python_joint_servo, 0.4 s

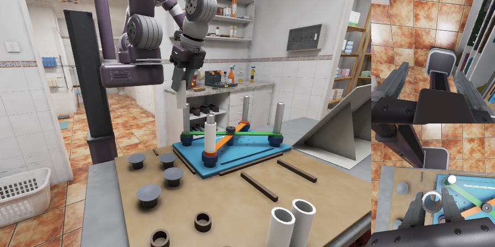R joints 71 -2 42 116 2 48 3, 125 -350 1124, -11 40 -91, 97 26 -1, 33. L joints -1 20 21 101 0 38 1, 439 180 1137, 0 0 -100, 0 -100 0, 94. Torso joints 880. Base. Camera -108 -884 1192, 40 86 -32, 90 -43 -2
right.servo_j([1.231, -0.035, 0.734, 2.024, 0.040, 0.845, 0.050])
right.gripper.move(0.033)
left.servo_j([-0.022, 0.342, 0.366, 1.764, -0.001, 0.671, 0.023])
left.gripper.move(0.094)
torso.move(0.880)
base.move(0.000, 0.000, 0.000)

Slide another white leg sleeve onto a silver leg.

right.servo_j([1.181, -0.111, 0.695, 2.081, 0.239, 0.888, 0.249])
right.gripper.move(0.024)
left.servo_j([-0.022, 0.342, 0.365, 1.765, 0.000, 0.670, 0.022])
